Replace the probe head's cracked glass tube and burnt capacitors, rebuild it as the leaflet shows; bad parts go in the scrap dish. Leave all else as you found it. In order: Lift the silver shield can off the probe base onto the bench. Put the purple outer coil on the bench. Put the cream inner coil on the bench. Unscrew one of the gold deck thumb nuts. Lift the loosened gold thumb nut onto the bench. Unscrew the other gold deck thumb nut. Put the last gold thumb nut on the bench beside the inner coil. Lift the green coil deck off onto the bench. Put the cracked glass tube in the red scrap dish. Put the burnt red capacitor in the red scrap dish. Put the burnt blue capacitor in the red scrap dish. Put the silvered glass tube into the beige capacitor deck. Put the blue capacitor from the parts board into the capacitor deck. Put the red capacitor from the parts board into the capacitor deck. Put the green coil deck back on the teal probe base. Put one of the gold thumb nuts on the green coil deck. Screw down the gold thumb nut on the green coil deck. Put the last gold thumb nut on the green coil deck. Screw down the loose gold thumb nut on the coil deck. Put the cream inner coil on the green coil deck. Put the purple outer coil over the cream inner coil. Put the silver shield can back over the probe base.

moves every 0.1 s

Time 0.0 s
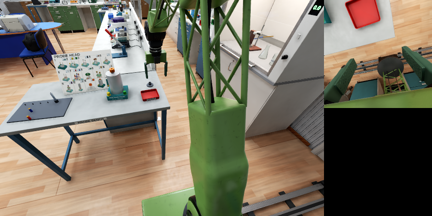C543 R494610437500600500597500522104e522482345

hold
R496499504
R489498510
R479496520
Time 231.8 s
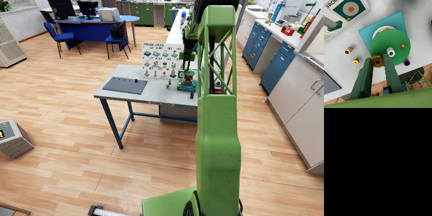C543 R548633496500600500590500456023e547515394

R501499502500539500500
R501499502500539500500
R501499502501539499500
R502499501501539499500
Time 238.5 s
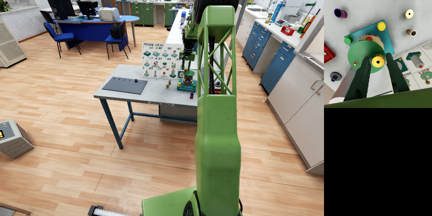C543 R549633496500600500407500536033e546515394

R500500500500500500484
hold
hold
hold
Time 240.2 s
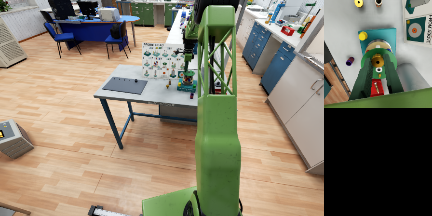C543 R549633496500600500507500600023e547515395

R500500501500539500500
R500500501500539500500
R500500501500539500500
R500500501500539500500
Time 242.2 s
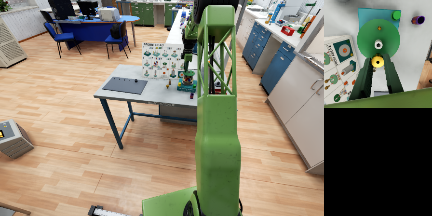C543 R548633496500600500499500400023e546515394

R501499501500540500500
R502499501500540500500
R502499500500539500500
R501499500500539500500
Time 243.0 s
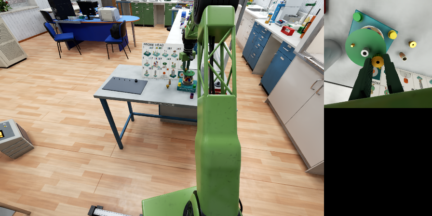C543 R548633496500600500409500458023e546515394

hold
hold
R501499500500499500510
hold
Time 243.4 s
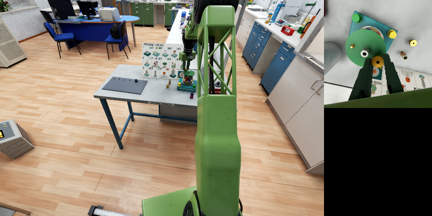C543 R549633496500600500408500460026e546515394

hold
hold
R500500500500494500500
R500500500500478500500
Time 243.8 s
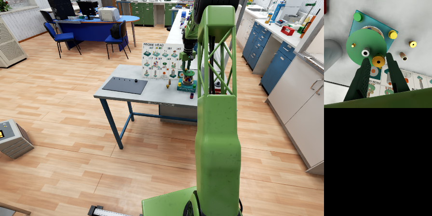C543 R549633496500600500412500452033e546515394

R500500500500465500500
R500500500500461500500
R500500500500461500500
R500500500500461500500
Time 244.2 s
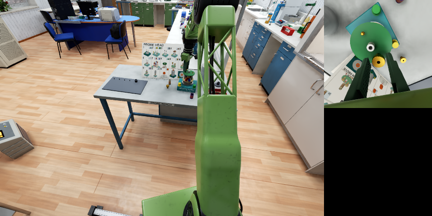C543 R549633496500600500454500411033e546515394

R500500500500461500500
R500500500500461500500
R500500500500461500500
R500500500500461500500
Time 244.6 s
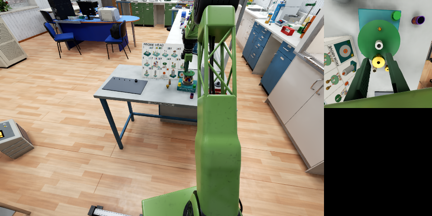C543 R549633496500600500513500401033e546515394

R500500500500461500500
R500500500500461500500
R500500500500461500500
R500500500500461500500
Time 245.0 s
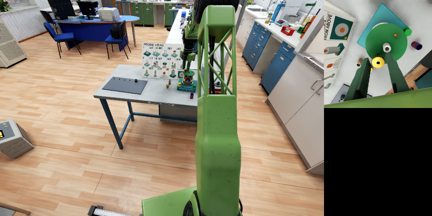C543 R549633496500600500567500426033e546515394

R500500500500461500500
R500500500500461500500
R500500500500461500500
R500500500500461500500
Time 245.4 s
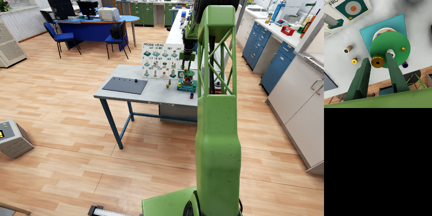C543 R549633496500600500595500469033e547515394

R500500500500461500500
R500500500500461500500
R500500500500461500500
R500500500500461500500
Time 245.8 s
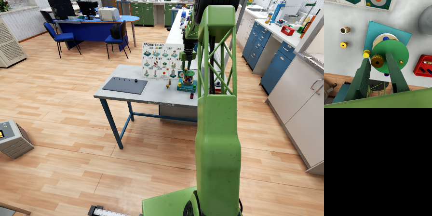C543 R549633496500600500593500536033e547515394

R500500500500461500500
R500500500500461500500
R500500500500461500500
R500500500500461500500
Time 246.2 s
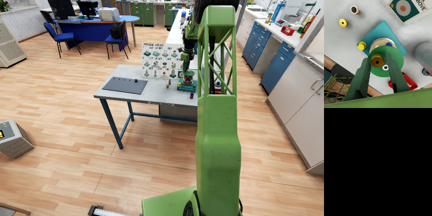C543 R549633496499600500557500582033e547515394

R500500500500461500500
R500500500500460500500
R500500500500460500500
R500500500500461500500
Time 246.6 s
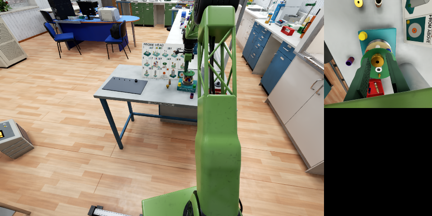C543 R549633496500600499499501600033e547515395

R500500500501461500500
R500500500501461500500
R500500500500461500500
R500500500500461500500
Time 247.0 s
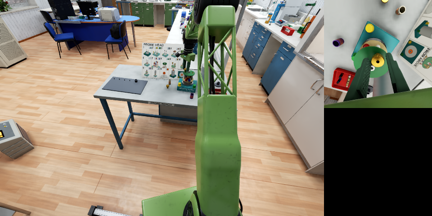C543 R549633496500600500443500582033e547515394

R500500500500461500500
R500499500500461500500
R500501500500463500500
R500501500500476500500
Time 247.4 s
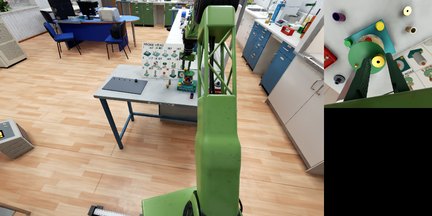C543 R549633496500600500408500539033e547515395

hold
R500500500500499500500
R500500500500500500484
hold
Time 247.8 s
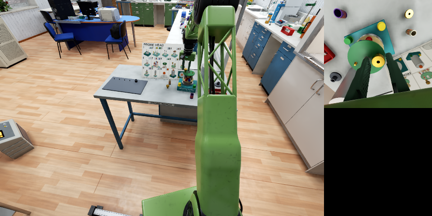C543 R549633496500600500407500536033e547515395

hold
hold
hold
hold
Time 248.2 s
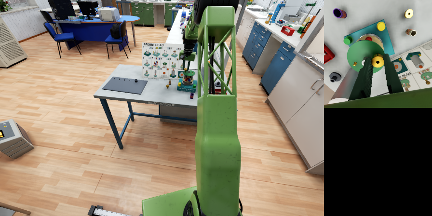C543 R549633496500600500407500536023e547515395

R500500500500502500500
R500500500500515500500
R500500500500531500500
R500500500500538500500
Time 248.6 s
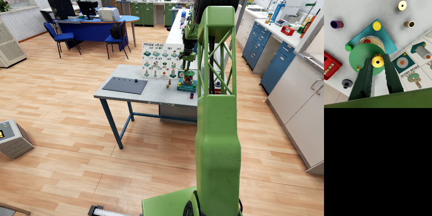C543 R549633496500600500418500557023e547515395

R500500500500539500500
R500500500500539500500
R500500500500539500500
R500500500500539500500
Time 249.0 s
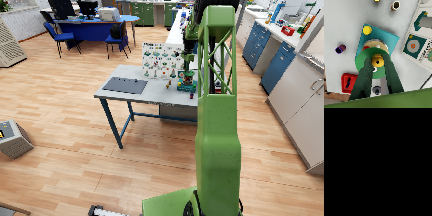C543 R549633496500600500472500596023e547515395

R500499500500539500500
R500499500500539500500
R500499501500539500500
R499499501500539500500
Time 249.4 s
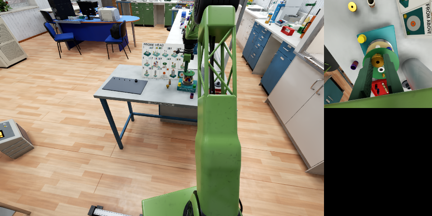C543 R549633496500600500524500597023e547515394

R499499501500540500500
R500499501500540500500
R500499501500539500500
R500499501500539500500
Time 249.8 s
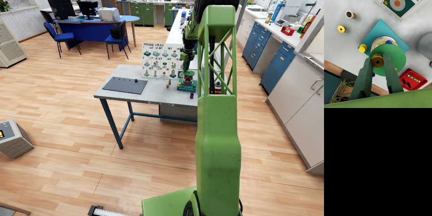C543 R549633496500600500580500560023e547515394

R500499502500539500500
R500499502500539500500
R500499502500539500500
R500499502500539500500
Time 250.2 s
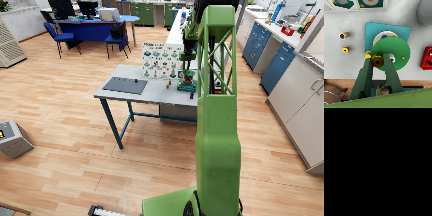C543 R549633496500600500600500505023e546515394

R500499502500539500500
R500499502500539500500
R501499502500539500500
R501499502501540500500
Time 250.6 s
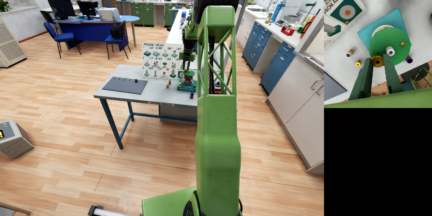C543 R548633496500600499585500447023e546515395

R501499502501540500500
R501499502501539500500
R501499502501539500500
R501499502500539500500
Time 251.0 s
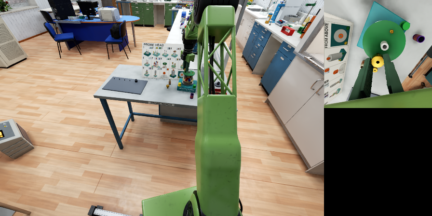C543 R548633496500600500546500411023e546515394

R502499501500539500500
R502499501501539500500
R502499501500539499500
R502499501500539499500
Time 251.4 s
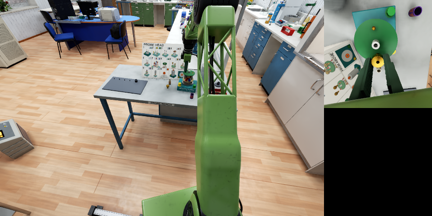C543 R548634496500600500481500402023e546515395

R502499501500540499500
R502499500500540500500
R502499500500539500500
R502499500500539499500
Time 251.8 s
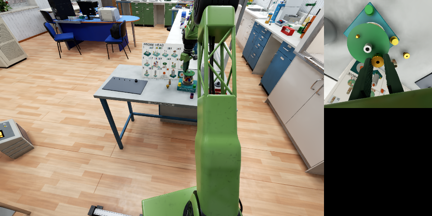C543 R548634496500600500428500430023e546515395

R502499500500539499500
R501499500500530500500
R501499500500514500500
hold
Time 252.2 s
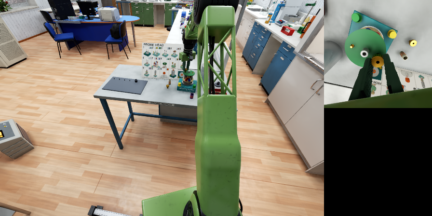C543 R548634496500600500409500460023e546515395

hold
R501499500500500500510
hold
hold
